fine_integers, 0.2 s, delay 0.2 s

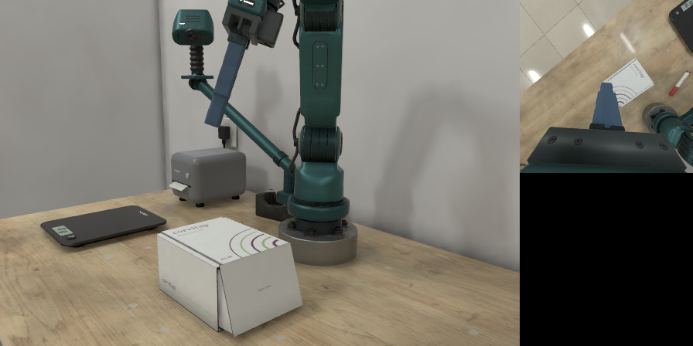R 289 89 274, 28 -16 -95, -67 -74 -7, 0. Camera 592 525 318, -64 -74 -21, -76 65 0
28949,8863,27390,28429,-11063,5014,0

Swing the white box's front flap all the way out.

32340,11371,22217,26025,-15871,3618,9
